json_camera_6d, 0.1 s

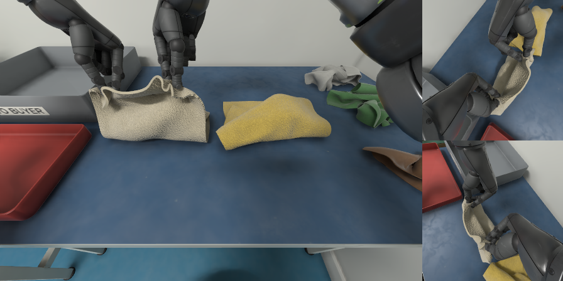R -68 -109 270, 0 94 35, -55 -29 78, 0, tips 16 31 125, 24 47 125, 6 46 125, -10 43 56, -22 42 51. L -198 -99 288, -1 94 34, -52 28 -80, 0, tips 18 -40 123, 27 -53 126, 2 -48 122, -10 -43 56, -22 -42 51. Base. Head 0 20. Camera 1039, 0 -67 -75
{"right": {"position": [-0.068, -0.109, 0.270], "rotation": [-0.836, 0.190, -0.514, -0.548, -0.289, 0.785], "gripper": 0.000, "thumb": [0.016, 0.031, 0.125], "index": [0.024, 0.047, 0.125], "middle": [0.006, 0.046, 0.125], "ring": [-0.010, 0.043, 0.056], "little": [-0.022, 0.042, 0.051]}, "left": {"position": [-0.198, -0.099, 0.288], "rotation": [0.853, 0.181, -0.489, -0.521, 0.284, -0.805], "gripper": 0.000, "thumb": [0.018, -0.040, 0.123], "index": [0.027, -0.053, 0.126], "middle": [0.002, -0.048, 0.122], "ring": [-0.010, -0.043, 0.056], "little": [-0.022, -0.042, 0.051]}, "base": [0.000, 0.000, 0.000], "head": [0.001, 0.348]}

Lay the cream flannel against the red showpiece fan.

{"right": {"position": [-0.067, -0.119, 0.288], "rotation": [-0.856, 0.170, -0.489, -0.517, -0.277, 0.810], "gripper": 0.000, "thumb": [0.019, 0.069, 0.107], "index": [0.018, 0.031, 0.116], "middle": [0.004, 0.031, 0.115], "ring": [-0.011, 0.043, 0.056], "little": [-0.022, 0.042, 0.051]}, "left": {"position": [-0.198, -0.109, 0.307], "rotation": [0.866, 0.164, -0.472, -0.500, 0.271, -0.823], "gripper": 0.000, "thumb": [0.020, -0.071, 0.107], "index": [0.018, -0.032, 0.117], "middle": [0.005, -0.040, 0.117], "ring": [-0.010, -0.043, 0.055], "little": [-0.021, -0.041, 0.051]}, "base": [0.000, 0.000, 0.000], "head": [0.000, 0.348]}
